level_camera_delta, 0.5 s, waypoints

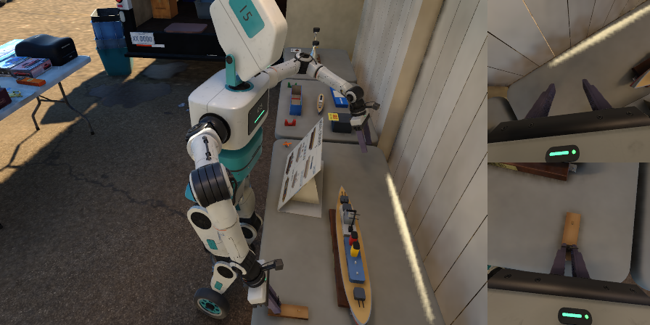R 105 988 520, 42 91 -4, -10 0 -100, 14. L 579 835 1218, 35 91 -22, -53 0 -85, 70. Base. Camera 1016, 0 61 79, 100 0 0

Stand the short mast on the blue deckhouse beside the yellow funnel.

R500484500500500500495 L500500500 B500500500
